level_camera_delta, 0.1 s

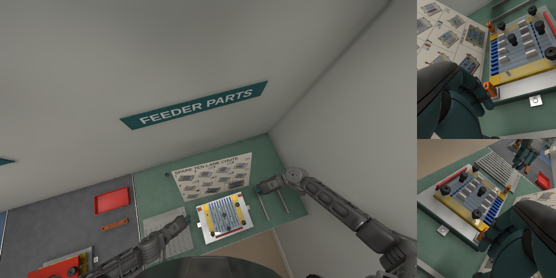R 301 854 31, 0 100 0, -93 0 -37, 28, tips 15 25 124, 24 68 125, 7 69 125, -10 40 66. L -137 878 -141, -1 100 0, -78 -1 -62, 36, tips 15 -21 124, 24 -72 125, 6 -72 125, -10 -41 66. Base. Head 0 69. Camera 992, 0 93 36, 100 0 0

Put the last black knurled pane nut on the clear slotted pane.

R500500500500500500499t500500500i500501500m500500500r500500500 L451494524500504500501t500500500i500500500m500500500r500500500 B500500500 E500499
